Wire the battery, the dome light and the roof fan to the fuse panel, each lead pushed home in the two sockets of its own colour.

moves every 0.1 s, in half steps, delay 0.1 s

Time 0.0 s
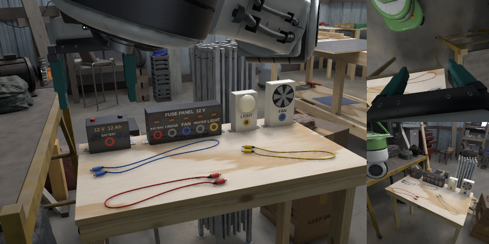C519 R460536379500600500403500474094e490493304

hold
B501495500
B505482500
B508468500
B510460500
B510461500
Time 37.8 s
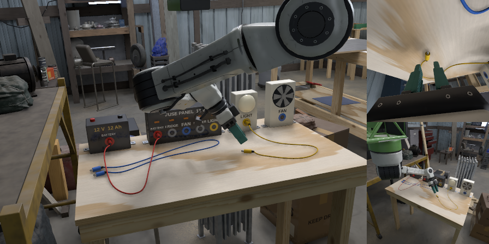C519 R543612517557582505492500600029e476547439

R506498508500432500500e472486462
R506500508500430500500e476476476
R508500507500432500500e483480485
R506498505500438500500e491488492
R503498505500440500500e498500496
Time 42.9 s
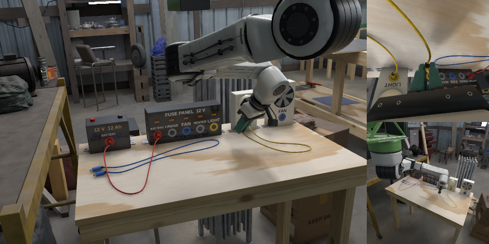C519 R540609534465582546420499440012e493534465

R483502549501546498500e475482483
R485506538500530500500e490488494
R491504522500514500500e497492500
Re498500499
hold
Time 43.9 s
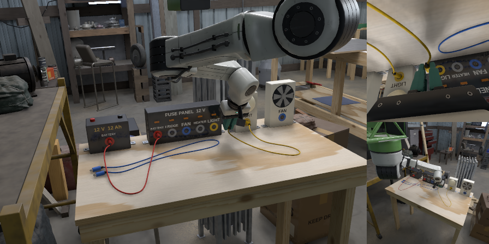C519 R531611545485582555403500474012e485531459

R465516528500502500500e502500501
R482504532e508500507
R493500529e511500509
R494498522503500500500e509498511
R495496517e506498508
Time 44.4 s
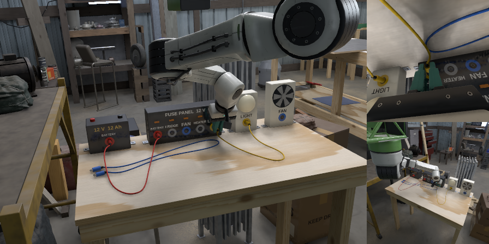C519 R522615552486582555403500476012e485532459

R496496520504500501500
R495494524
R493492526506502502500
R495494524
hold
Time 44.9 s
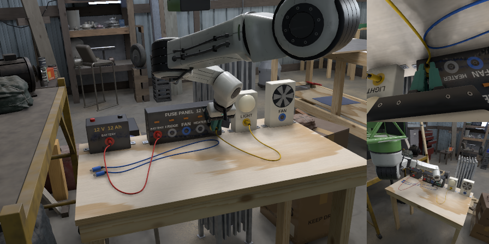C519 R521615555486582555403500476012e487532461

hold
R498496511506500500500
R499496504
R502498501503502500500
R501498498
R501498498500500500500
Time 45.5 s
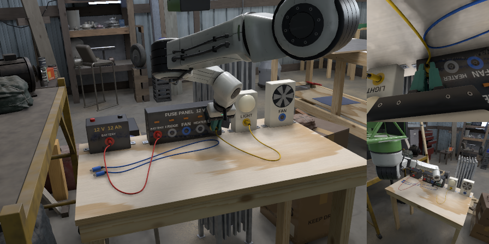C519 R521615555486582556403500476012e486532460

hold
hold
R501500498500500500516
hold
hold
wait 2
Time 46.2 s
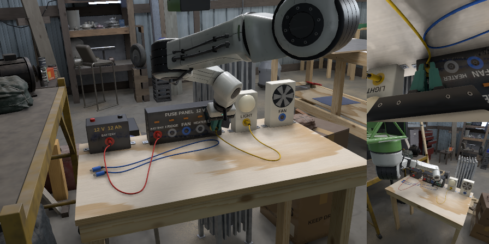C519 R522615555486582556403500476021e487532460

hold
R500498500
hold
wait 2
R500480484
R496462468
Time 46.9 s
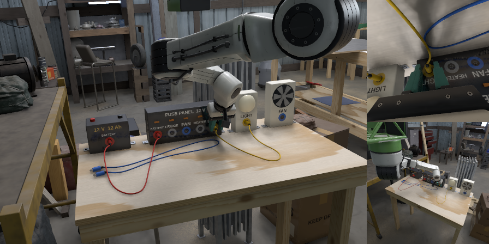C519 R522613554486582556403500476028e486532460

R468456451500490500500e460466467
R438462440498478499500e453468456
R408474441498460499500e456484450
R389486445497442497500e466496457
R378496448496434499500e475500465
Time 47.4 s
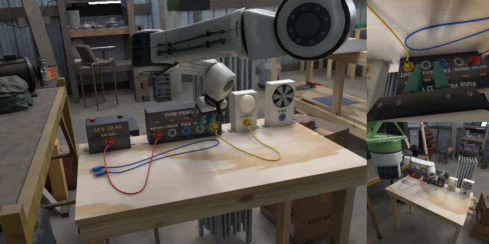C519 R504605539472583549414501450028e474526448

R373500447496430499500e480502469
R375502446498430499500e483504471
R379502444498430499500e484510470
R380504443497430497500e487512473
R381506438497432497500e490512478
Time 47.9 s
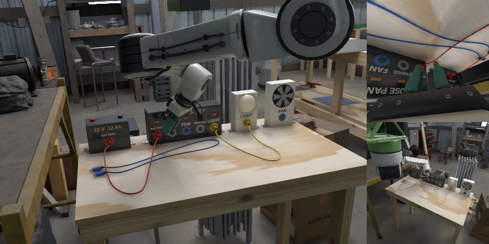C519 R470606524451585520462500408028e470528440

R384506438498432499500e492508479
R385508437500432497500e493510483
R388510436500430497500e498512490
R388510436500432497500e501514496
R398510440501440498500e503512500
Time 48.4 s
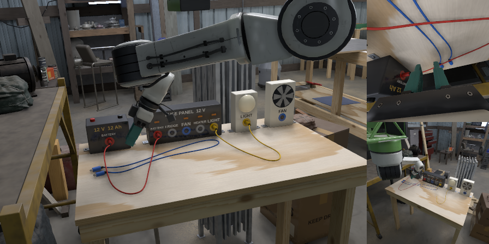C519 R442608509450586490519500402028e468530436

R407512445501450498500e505510504
R428516458500470500500
R450518472500486500500
R475510486
R491502495
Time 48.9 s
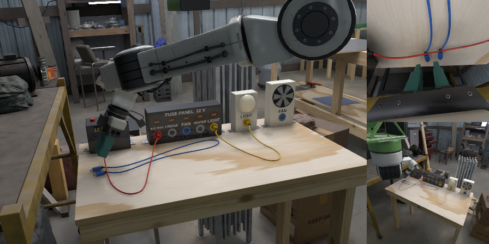C519 R422612497457587475550500413028e469534436

hold
R500500500
R500504500
R493528496
R487552494499500502500
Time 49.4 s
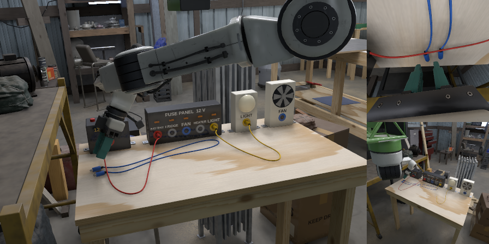C519 R422613497457587475549500413028e469534436

R488552495
R496536499
R498516499
hold
hold
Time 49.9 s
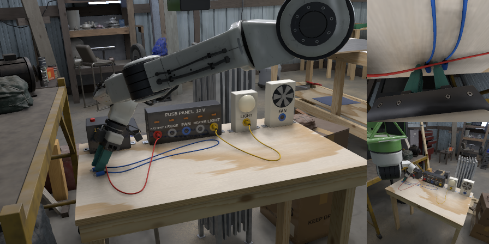C519 R420623496456586475549500413028e473540439

R500500500500500500472
hold
hold
hold
hold
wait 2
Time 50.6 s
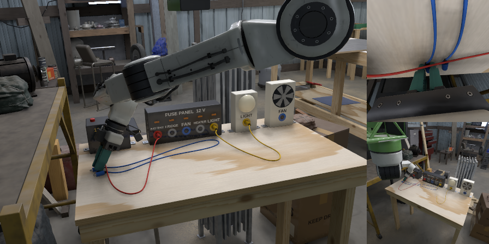C519 R420623496456586475549500413013e473540440

hold
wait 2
R484482491
R468462482
R465436480500508500500
R472420486500518500500e461452447
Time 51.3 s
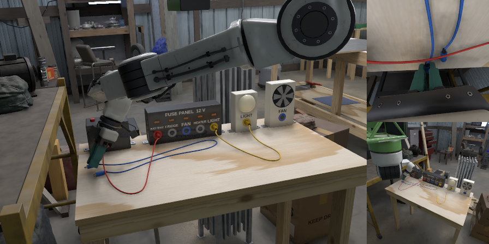C519 R415616493455586476547500412012e469536435

R486414498500538500500e458444436
R508420509500556500500e460448427
R537432522500568500500e467456426
R559444530500576497500e476470431
R575462536500578497500e485498439
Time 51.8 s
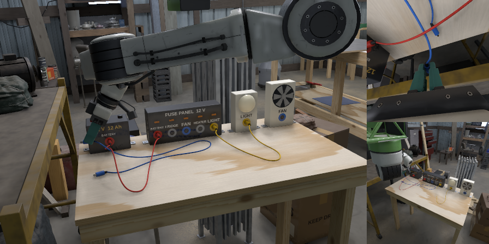C519 R420596497450586502496500400012e460523416

R582478540500578500500
R588492542500578500500
R591498542501578498500
R591508542500578497500e499506483
R591514545498578499500e501508496
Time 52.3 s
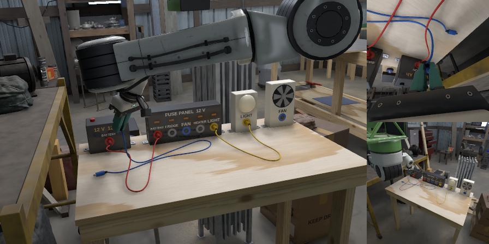C519 R443594508464587535431500428012e459525407

R586516544500574500500e503514503
R582520543501566498500e505518512
R580524546500548500500e508516531
R580530554500530500500e513520552
R583536563500514500500e522526569
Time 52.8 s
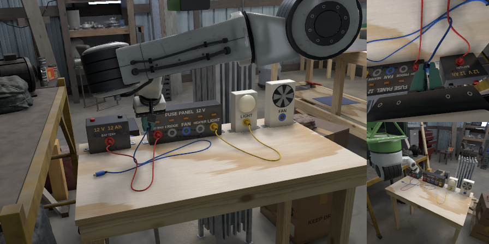C519 R466600521486587548404500472013e460529414

R578538566500504500500e528526578
R563532558e527520569
R542522543500500500500
R521510521
hold
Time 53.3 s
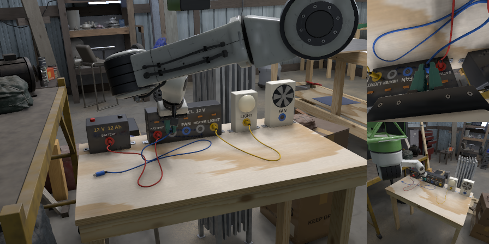C519 R480607534487587548403500474013e466534428

hold
hold
hold
R522506509
R544514517500502500500
R557518520
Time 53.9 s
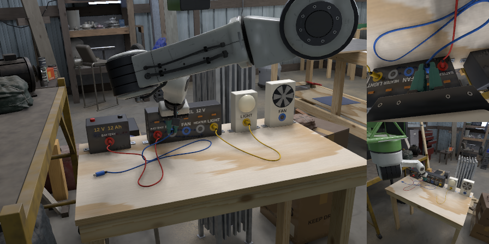C519 R481608535487587548403500474013e467535430

R555520519498502499500e519508536
R553524525498502499500
R542526528
R523518528
R503506527
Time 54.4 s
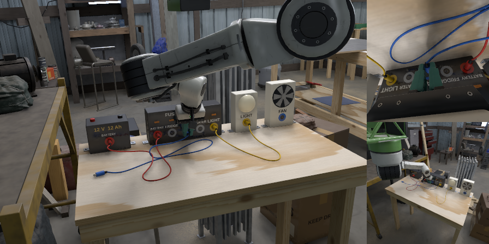C519 R496615542488587547403500476012e474539441

R496498523
R494498519
R495498517502502501500
R495498517
R494496522504500501500
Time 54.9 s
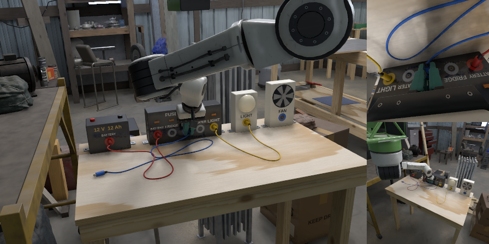C519 R495615547488587547403500476013e476540444

R495496524507500501500
R496496520
hold
hold
R498496511504500501500
R499498504
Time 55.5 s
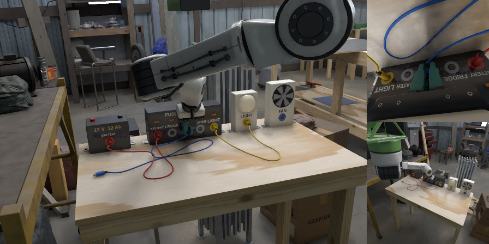C519 R494615548488587547403500476012e477540445

R502498501503502500500
R501498498e497494500
R501500498500500500500
hold
hold
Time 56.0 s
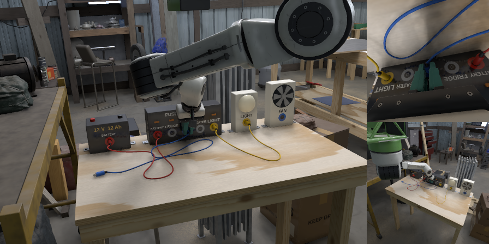C519 R494615548488587547403500476012e476539445

R501500498500502500516
hold
hold
hold
hold
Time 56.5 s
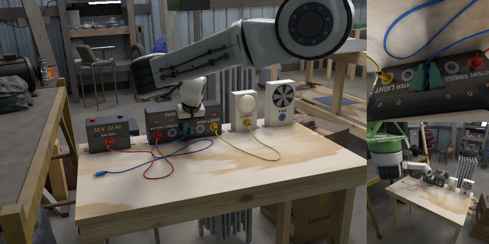C519 R495615548488587548403500476023e476539445

hold
R500498500
hold
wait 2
R502482486
R501466472500498500500
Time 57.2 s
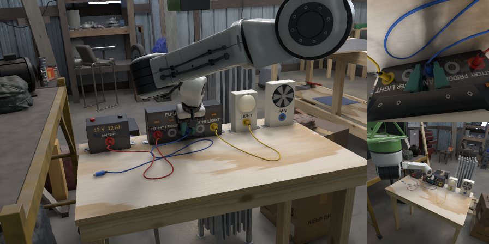C519 R495614547488587548403500476028e475538444

R487458457500492500500
R470462447500482500500
R447472443500464500500e470480458
R430482446500448500500e478486465
R417492446500438500500e485496471
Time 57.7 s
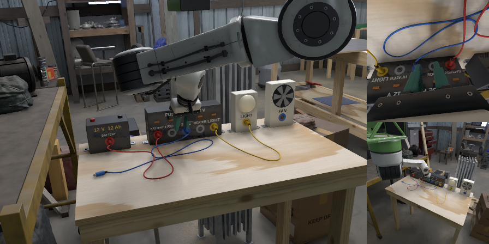C519 R485605533477587543412500453028e468534433

R410498442500430500500e490502475
R408502441500428500500e491504476
R411502441500428500500e495506485
R411504438499428502500e496508486
R412506436499428502500e499510489
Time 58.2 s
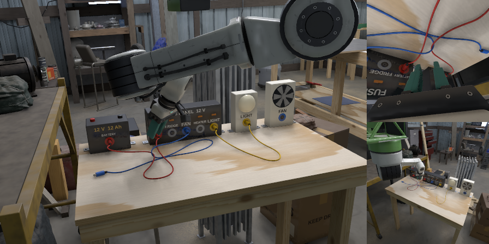C519 R463605519457587523453500411028e466534428

R415508433500428500500e499508492
R416508432500428500500e499508492
R419510432499430502500e501510496
R423510433499432502500e503510497
R432512438499440502500e503508500
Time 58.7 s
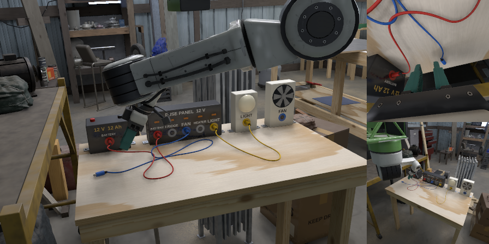C519 R438608499452587488525500403028e466538425

R441512446499450502500e503506500
R455516458499468502500
R465518470502486501500
R482512484502496501500
hold
